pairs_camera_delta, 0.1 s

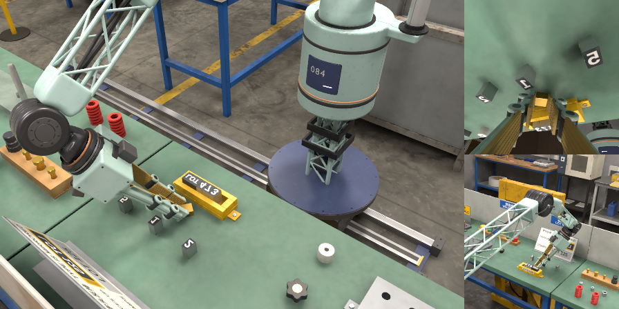R -127 115 934, 60 48 63, -25 -64 73, 25. Camera 735, -3 -75 -67

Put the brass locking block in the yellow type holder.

position x=+0 y=-6 z=-6 rotation rx=+0.0 ry=+0.1 rz=-0.1 grip=-6
